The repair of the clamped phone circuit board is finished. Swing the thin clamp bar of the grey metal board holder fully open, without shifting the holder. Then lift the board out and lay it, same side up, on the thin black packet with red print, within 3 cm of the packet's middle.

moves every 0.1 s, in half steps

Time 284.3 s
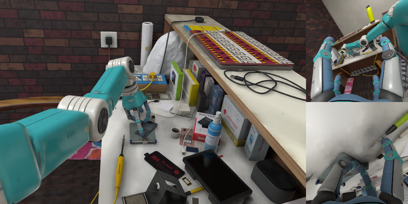C531 R500625434535594500594465505001t500496620i575500621m500510623r423500621e469575363 L360547351597507522523471407126t500573623i573500623m500427623r427500623e261589309

R496506500500498484500
R496508500500500484500
R498508498502500484500t500519486m500461462
R498508498502500484500
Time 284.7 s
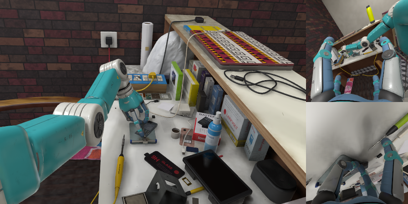C531 R500626434546589501589454505000t500497619i575500621m500511624r423500621e466578362 L360547351597507522523471407126t500573623i573500623m500427623r427500623e261589309

R496510498502500482500
R496512498502500482500t500517488m500460461
R496512498500500484500
R496512498500500486500
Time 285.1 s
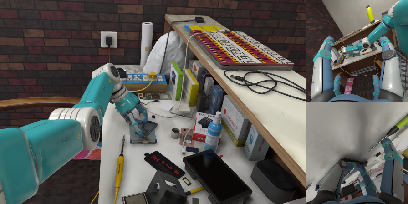C531 R500626434557582501582443504000t500499618i575500621m500512625r424500621e464581361 L360547351597507522523471407126t500573623i573500623m500427623r427500623e261589309

R498510498501500490500t500514490m500459458
hold
Rt500513491m500458457
hold
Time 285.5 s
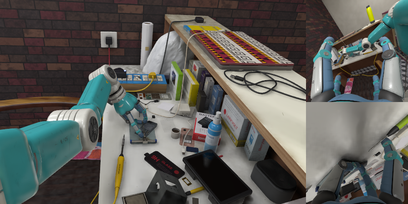C531 R500626434560580502580440504000t500499618i575500621m500512625r423500621e463582361 L360547351597507522523471407126t500573623i573500623m500427623r427500623e261589309

R500510498t500512492
R500512496506500497500
R503514494513500494500
R503518492515500494500t500512492m500458455
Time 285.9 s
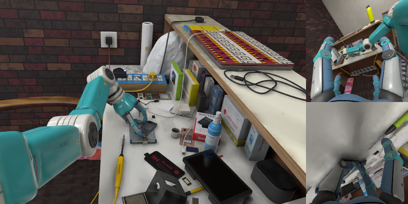C531 R500626434563577505578437501001t500497619i575500621m500512625r422500620e463585359 L360547351597507522523471407126t500573623i573500623m500427623r427500623e261589309

R503522492517500494500t500520484m500460462
R503528490519502494500
R503536490519502496500t500521483m500467470
R505540491522502499500t500522481m500467468r503500502
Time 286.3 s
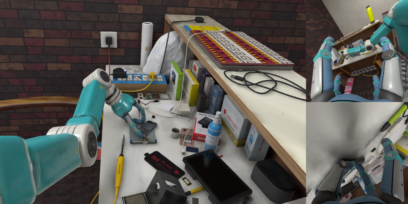C531 R500624433568573510573432497000t500496621i575500621m500506622r421500620e463590356 L360547351597507522523471407126t500573623i573500623m500427623r427500623e261589309

R505544489526502501500
R505546489524502503500
hold
hold
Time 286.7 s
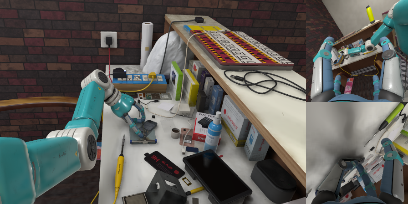C531 R500624433569571512572431496000t500496621i575500621m500506622r421500620e463591355 L360547351597507522523470407126t500573623i573500623m500427623r427500623e261589309

hold
R505548491525502497500
R503546490526504487500
R503544492526504485500
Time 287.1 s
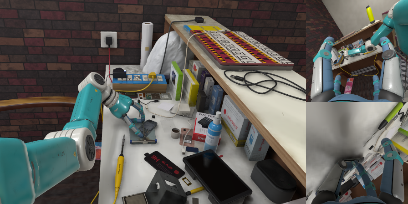C531 R499624433575565512565425494000t500496621i575500621m500506622r421500620e462592355 L360547351597507522523471407126t500573623i573500623m500427623r427500623e261589309

R503544492526506485500
R503542494528506485500
R503540494530504488500
R503538494530504488500
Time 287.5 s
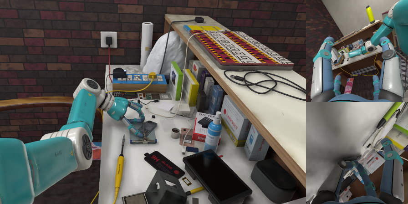C531 R499623433583554513555417490000t500496621i575500621m500506622r421500620e461592355 L360547351597507522523471407126t500573623i573500623m500427623r427500623e261589309

R502536496530506488500m500466466
R502536496529504492500
R502536496529504495500
R504536499529504497500
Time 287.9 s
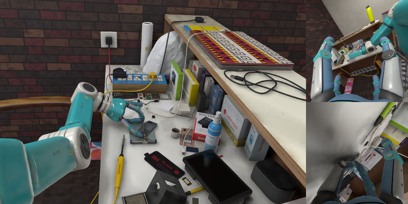C531 R499623433587547513548414486000t500496621i575500621m500506622r421500620e460592355 L360546351597507522523471407126t500573623i573500623m500427623r427500623e261589309

R502536498529504497500
R502536498531504498500
R502536500531502498500
R502538500530502500500
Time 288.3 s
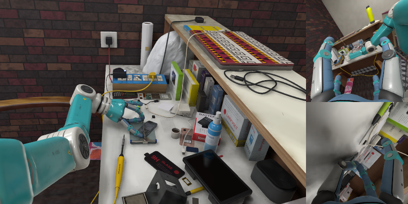C531 R499622433589543514545412483000t500496621i575500621m500506623r420500620e459592355 L360546351597507522523471407126t500573623i573500623m500427623r427500623e261589309

R502538500530504500500
R502536502532504500500
R502536502534504502500
R502536502536504502500
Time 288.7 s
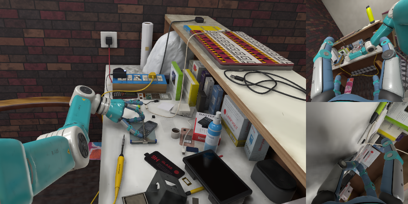C531 R500622433591540513542412479000t500496621i575500621m500506623r420500620e459592355 L360546350597507522523471407126t500573623i573500623m500427623r427500623e261589309

R502536502536504502500
R500536502536504502500
R500536504538504505500
hold
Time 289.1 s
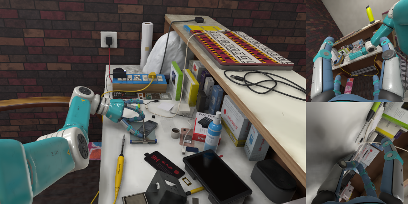C531 R500621433592538514540412476000t500496621i575500621m500506623r420500620e459593355 L360546350597507522523471407126t500573623i573500623m500427623r427500623e261589309

R500540504533502506500
hold
hold
R500538504534504504500
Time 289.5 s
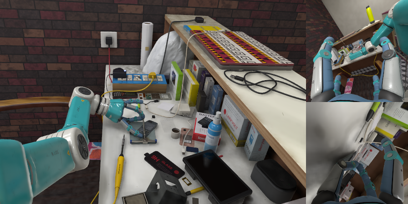C531 R500621433592537514539411475000t500496621i575500621m500506623r420500620e459593354 L360546350597507522523471407126t500573623i573500623m500427623r427500623e261589309

hold
R500538504536506504500
R500536504536506502500
R500538504536506502500
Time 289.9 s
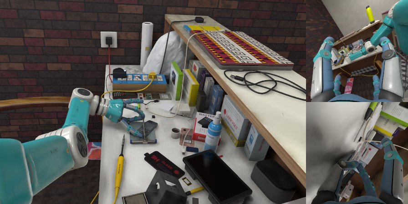C531 R500620433593533514536411473000t500496620i575500621m500506623r420500619e458592355 L360546350597507522523471407126t500573623i573500623m500427623r427500623e261589309

R500536504536506504500
R500536504536506504500
R500536502536508504500
R500536502535508506500
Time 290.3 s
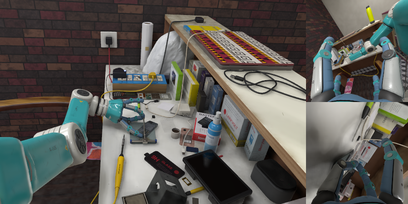C531 R500620433594531512533411470000t500493622i575500621m500502620r421500620e457591356 L360546350597507522523471407126t500573623i573500623m500427623r427500623e261589309

R500536502535508506500
R498534504535508506500t500527478m500473472
R498534504535508506500m500477476
R498536504
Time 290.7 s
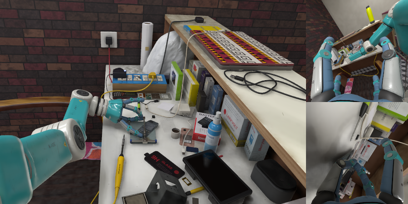C531 R500619433595528511530411467000t500491623i575500621m500497617r422500621e456589357 L360546350597507522523471407126t500573623i573500623m500427623r427500623e261589309

hold
hold
hold
R503504504500500500500
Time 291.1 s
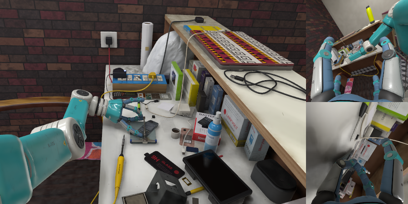C531 R500620433595529510531410469000t500491623i575500621m500497617r422500621e456588358 L360546350597507522523471407126t500573623i573500623m500427623r427500623e261589309

hold
Rm500478476
hold
Rt500527478
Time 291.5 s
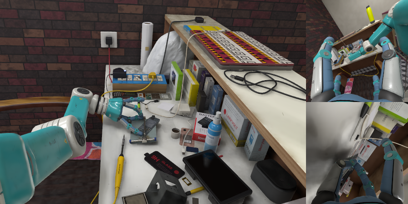C531 R500619433595529509530409472000t500491623i575500621m500497617r420500620e456587358 L360546351597507522523471407126t500573623i573500623m500427623r427500623e261589309

hold
Rt500526478m500479476
hold
R502510500m500480476
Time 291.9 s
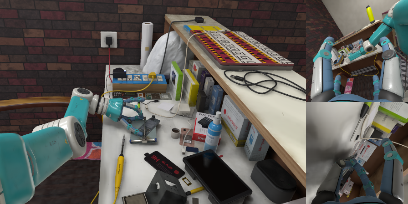C531 R500619433595529509531409471000t500491623i575500621m500497617r420500620e456588358 L360546351597507522523471407126t500573623i573500623m500427623r427500623e261589309

R502512500514500500500t500526478
R502506498516502498500t500521483i497500502m500481479r505500502
R500508496516502500500t500514489i495500502m500488487r506500503
R502512498516500502500t500507494i494500502m500495495r506500503
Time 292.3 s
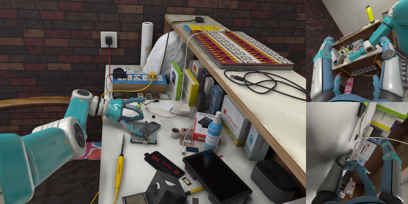C531 R500619433596528510529411465000t500493621i572500623m500500616r423500621e456588358 L360546351597507522523471407126t500573623i573500623m500427623r427500623e261589309

R502516500514500504500t500500499i494500502m500504501r506500503
R504520500516500504500t500496502i499500501m500509505r505500502
R504524502518500504500i507500498r500500499
R504528502518500504500t500498501i512500495r496500498
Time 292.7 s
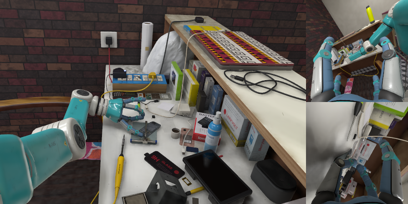C531 R500619433596527510529412461004t500490622i573500623m500508620r423500621e456589357 L360546351597507522523471407126t500573623i573500623m500427623r427500623e261589309

R504532502520500504500t500510494i512500494m500489493r493500497
R504534502522500505500t500521485i508500496m500474479r495500497
R504538500523500507500t500524481i501500499m500469471r498500499
R504540500525500507500t500518486i494500503m500477479r501500500
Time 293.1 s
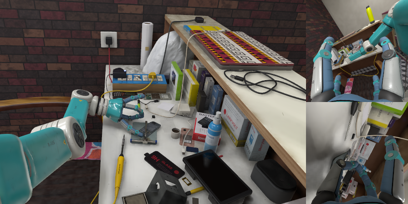C531 R501618433596526510528413459000t500495619i581500619m500502616r422500621e456588358 L360546350597507522523471407126t500573623i573500623m500427623r427500623e261589309

R502540502525500507500t500512491i494500503m500485488r506500503
R502540502525502507500t500505496i494500503m500493495
R503538504525502507500t500499500i494500503m500502501r506500503
R503536504528500505500t500495502i495500502m500508504r505500502
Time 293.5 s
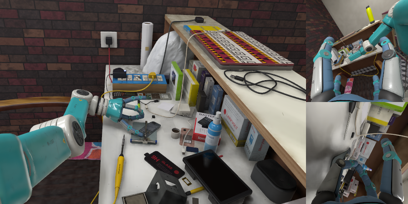C531 R501618432596525508527414456000t500493620i574500623m500503617r424500622e456587358 L360546350597507522523471407126t500573623i573500623m500427623r427500623e261589309

R501536504530500506500t500495502i502500499r499500499
R501536506i508500496r495500498
R501536508525500507500t500509495i511500495m500488493r492500496
R501538506t500521486i507500496m500473479r493500497
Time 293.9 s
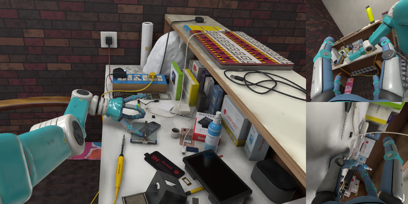C531 R501617432597524508525415454000t500494619i581500619m500504617r423500621e456587358 L360546350597507522523471407126t500573623i573500623m500427623r427500623e261589309

Rt500524482i501500499m500469472r497500498
Rt500518487i496500502m500477480r501500500
Rt500512491i494500503m500485488r505500502
Rt500505496i494500503m500493496r506500503
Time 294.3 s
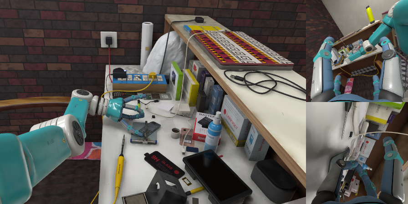C531 R501617432597525508525415454000t500495619i578500621m500502616r424500621e456587358 L360546350597507522523471407126t500573623i573500623m500427623r427500623e261589309

Rt500499500i494500503m500502501
Rt500495502i494500503m500508504
Ri502500499r497500499
Rt500500499i508500496m500501500r492500496
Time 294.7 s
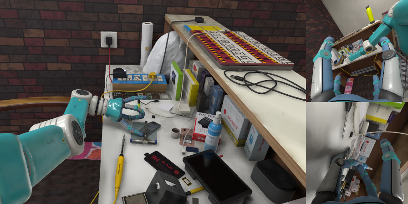C531 R501617432597525508525415453004t500490621i574500623m500508620r426500623e455587358 L360546350597507522523471407126t500573623i573500623m500427623r427500623e261589309

Rt500513492i510500495m500483488r491500495
Rt500523483i506500497m500470474r493500496
Rt500520484i499500500m500473475r496500498
Rt500515489i494500503m500481484r502500501
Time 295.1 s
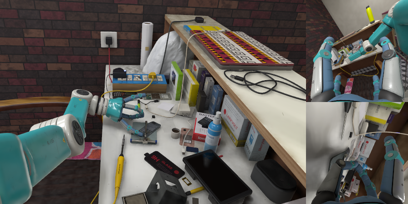C531 R501617432597524508525415453000t500495619i580500619m500502616r425500622e455587358 L360546350597507522523471407126t500573623i573500623m500427623r427500623e261589309

Rt500509494i494500503m500489492r505500502
Rt500502498i494500503m500497498r506500502
Rt500496502i494500503m500506504r506500502
Rt500494502i498500501m500508504r499500500
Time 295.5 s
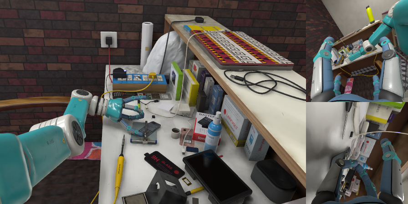C531 R500618432597525508525415453000t500492620i573500623m500504618r427500622e455587358 L360546350597507522523471407126t500573623i573500623m500427623r427500623e261589309

Ri505500498m500507504r494500498
Rt500507496i510500495m500491495r490500496
Rt500519487m500475480
Rt500525482i503500498m500469471r494500497
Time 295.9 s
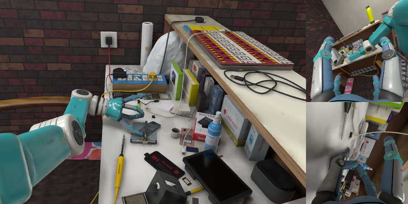C531 R501617432597525508525416453000t500495619i581500619m500502617r426500622e455587358 L360546350597507522523471407126t500573623i573500623m500427623r427500623e261589309

Rt500518486i497500502m500477478r498500499
Rt500512492i494500503m500485488r504500502
Rt500505496i494500503m500493495r505500502
Rt500499500i494500503m500501501r506500502
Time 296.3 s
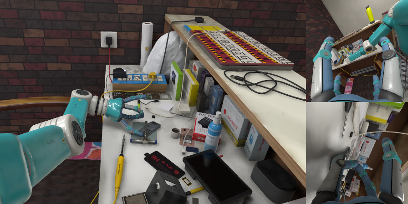C531 R500618432597525508525416453000t500494619i576500622m500502617r427500623e455587358 L360546350597507522523471407126t500573623i573500623m500427623r427500623e261589309

Rt500494502i495500502m500508504r503500501
Ri501500499r496500499
Rt500499500i507500496m500501501r491500497
Rt500513492i510500495m500483488r490500496
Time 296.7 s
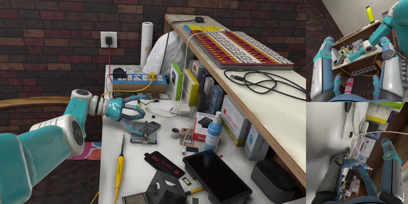C531 R500617432597525508525416453003t500490620i577500621m500507619r426500623e455587358 L360546350597507522523471407126t500573623i573500623m500427623r427500623e261589309

Rt500523483i506500497m500470474r492500496
Rt500521483i501500500m500473474r495500498
R503532504515498508500t500515489i494500503m500481484r501500500
R502524502507496507500t500509494m500489492r506500502
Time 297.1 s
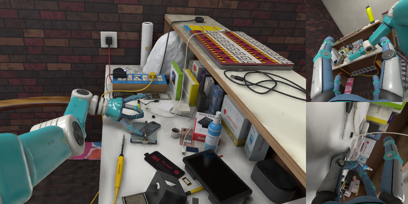C531 R501618432596526508527415455000t500494619i578500621m500501616r427500623e456587358 L360546351597507522523471407126t500573623i573500623m500427623r427500623e261589309

R502514500503496506500t500502498i494500503m500498498r506500502
R504502500501498506500t500496502i494500503m500507504r506500502
R504492500498498504500t500495503i498500501m500509505r498500500
R502484498496498501500i504500498r492500497
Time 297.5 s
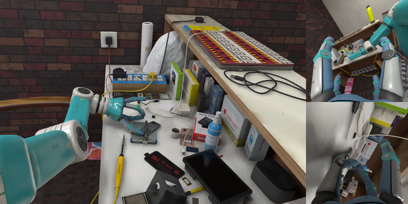C531 R501618432595529508530413461004t500490621i573500623m500508620r428500623e457590357 L360547352597507522523470407126t500573623i573500623m500427623r427500623e261589309

R500486496498498500500t500507496i509500495m500491494r488500495
R502492498t500519487m500475480
R500496500500500500500t500497502i519500487m500507503r481500487
Rt500494504m500510506
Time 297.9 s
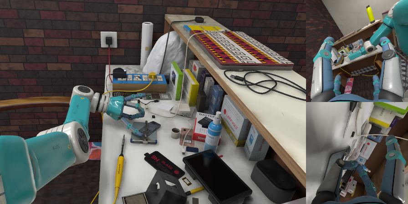C531 R501616432595529508530412462000t500493620i587500615m500505618r413500615e458590356 L360546352597507522523470407126t500573623i573500623m500427623r427500623e261589309

Rt500494504i513500491
Rt500495502m500508503
R502498498497498510500t500495501
R504498500489494521500t500497500m500502501r501500501
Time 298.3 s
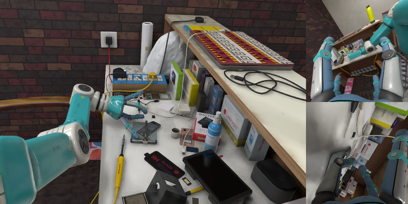C531 R501617432594534508535413464015t500486623i597500608m500515623r405500609e458591356 L360547352597507522523470407126t500573623i573500623m500427623r427500623e261589309

R506500501485492526500r499500499
R504500500484492530500
R504500502484494530500t500501500m500499500r499500499
R506498503484494528500
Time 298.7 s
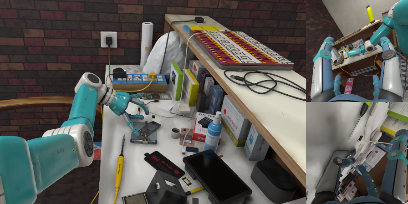C531 R502618433583555508555420477015t500486623i596500608m500514623r404500608e461591356 L360547352597507522523470407126t500573623i573500623m500427623r427500623e261589309

R506498501484494528500m500499500
R506500501484494530500
R504500502484492530500t500501500m500499500
R506500501486492531500
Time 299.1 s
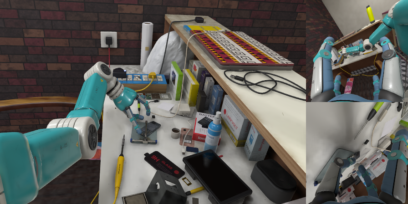C531 R502619434569573505573432490013t500487623i596500608m500514623r404500608e463586358 L360547352597507522523470407126t500573623i573500623m500427623r427500623e261589309

R506500501490496531500
R506502501494498530500
R506504501496500530500
R508504499496500530500
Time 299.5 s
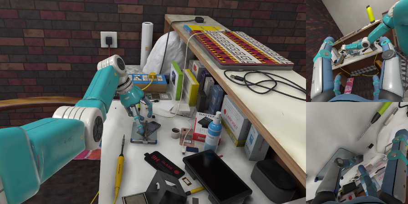C531 R503620434550586502586450494012t500487623i596500608m500513623r404500608e466580361 L360547352597507522523470407126t500573623i573500623m500427623r427500623e261589309

R508504499498500530500
R508504499498500530500
R506504501498500532500
R506504501498500532500
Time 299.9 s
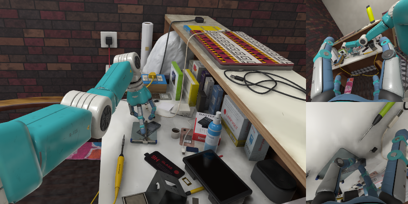C531 R504622434529596500596471495012t500487623i596500608m500513623r404500608e470573363 L360547352597507522523470407126t500573623i573500623m500427623r427500623e261589309

R504502499497500522500
hold
hold
hold
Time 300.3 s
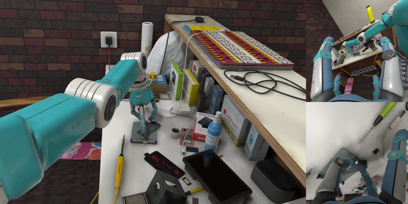C531 R504622434522597499597478496012t500487623i596500608m500513623r404500608e473566365 L360547352597507522523470407126t500573623i573500623m500427623r427500623e261589309

R502502498
R500506498502502502500
R500506498
R500508498500502502500
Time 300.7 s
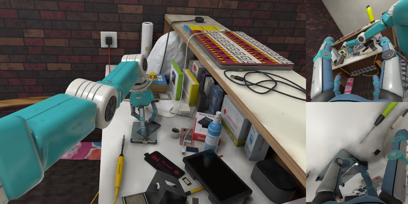C531 R504624434521598500598479494012t500487623i596500608m500513623r404500608e473566365 L360547352597507522523470407126t500573623i573500623m500427623r427500623e261589309

R500504498500502502500
hold
hold
Rt500502501m500496500
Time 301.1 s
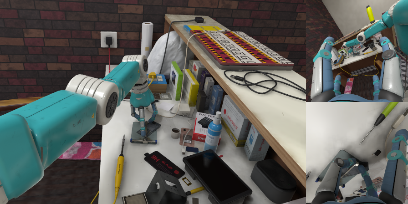C531 R504624434521598499598479494012t500488623i596500608m500513623r404500608e473564365 L360547352597507522523470407126t500573623i573500623m500427623r427500623e261589309

R500502498500502500500t500504501m500495500
Rt500504500m500495500
R500504496498502500500t500505500e500480502
Rt500505497m500490495r500500501e500482502
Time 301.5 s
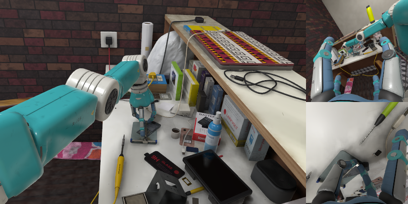C531 R503624434520598499598480492005t500493623i596500608m500511624r404500608e473562366 L360547351597507522523470407126t500573623i573500623m500427623r427500623e261589309

Rt500515490i497500502m500475482r502500502
Rt500523481i495500504m500464467r504500504
Rt500525479i495500504m500463464r505500504
Ri495500504r505500504
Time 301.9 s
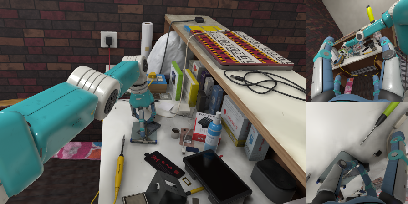C531 R504625434520598499598480493001t500495621i592500612m500509623r408500612e474561366 L360547352597507522523470407126t500573623i573500623m500427623r427500623e261589309

Rt500523482i495500504r505500504
Ri495500504m500463465r505500504
Ri494500504r506500504
hold
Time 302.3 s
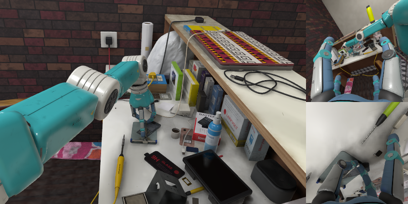C531 R504625434520598499598479493001t500495621i586500617m500509623r414500616e473561366 L360547352597507522523470407126t500573623i573500623m500427623r427500623e261589309

Ri495500503r505500503
Ri495500503r506500503
hold
Ri496500502r505500503
Rr505500503
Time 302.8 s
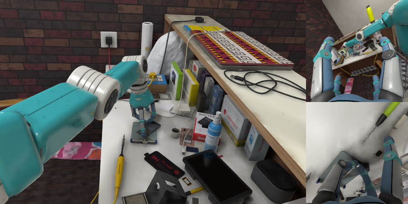C531 R504625434520598499598479493001t500495621i579500620m500509623r420500620e473561366 L360547352597507522523470407126t500573623i573500623m500427623r427500623e261589309

hold
R500500498500498500500t500522482i498500501r503500501
R498500498498496498500e495516495
R494500497498494498500e491530495
R492500499500492498500i498500501m500463464r504500502
